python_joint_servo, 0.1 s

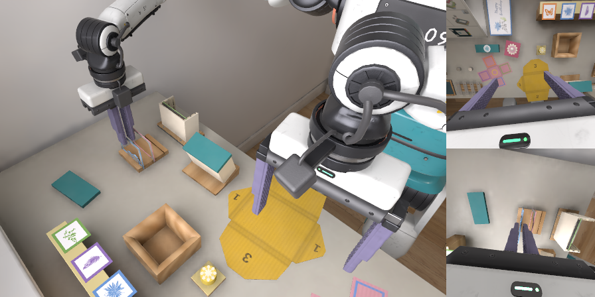R joints 26 87 -34 99 -94 82 -71, 373 -511 91, 0 0 -100, -99 13 0, 12. L joints 101 5 -85 82 100 -97 77, 439 -36 253, 0 0 -100, 0 -100 0, 128. Torso joints 327. Base. Camera 679 -8 638, -56 -39 -73, -59 80 3
right.servo_j([0.446, 1.513, -0.596, 1.736, -1.647, 1.430, -1.239])
right.gripper.move(0.012)
left.servo_j([1.757, 0.093, -1.487, 1.424, 1.741, -1.696, 1.352])
left.gripper.move(0.128)
torso.move(0.327)
base.move(0.000, 0.000, 0.000)

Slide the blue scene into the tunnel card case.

right.gripper.move(0.000)
